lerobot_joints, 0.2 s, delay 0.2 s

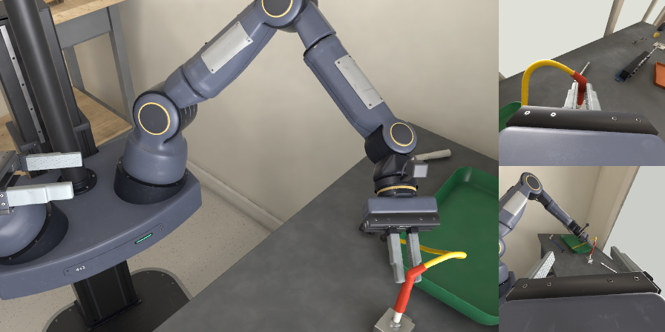R joints -23 -18 -21 134 75 53 43, 328 -67 1194, 39 92 -7, 88 -35 33, 110. L joints 38 33 19 87 51 34 75, 631 317 1004, 73 -49 -48, -56 -83 1, 14. Torso joints 496. Camera 888 -152 1634, -63 43 -65, 57 82 -1
{"right_j1.pos": -23.2, "right_j2.pos": -17.8, "right_j3.pos": -21.2, "right_j4.pos": 134.5, "right_j5.pos": 74.6, "right_j6.pos": 53.1, "right_j7.pos": 43.4, "right_grip.pos": 100, "left_j1.pos": 37.8, "left_j2.pos": 32.6, "left_j3.pos": 18.8, "left_j4.pos": 87.3, "left_j5.pos": 50.9, "left_j6.pos": 33.9, "left_j7.pos": 75.3, "left_grip.pos": 13, "t1.pos": 496.2}

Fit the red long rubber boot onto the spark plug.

{"right_j1.pos": -23.2, "right_j2.pos": -17.8, "right_j3.pos": -21.2, "right_j4.pos": 134.5, "right_j5.pos": 74.6, "right_j6.pos": 53.1, "right_j7.pos": 43.4, "right_grip.pos": 100, "left_j1.pos": 38.3, "left_j2.pos": 33.3, "left_j3.pos": 19.2, "left_j4.pos": 87.5, "left_j5.pos": 51.4, "left_j6.pos": 33.4, "left_j7.pos": 74.0, "left_grip.pos": 0, "t1.pos": 496.2}
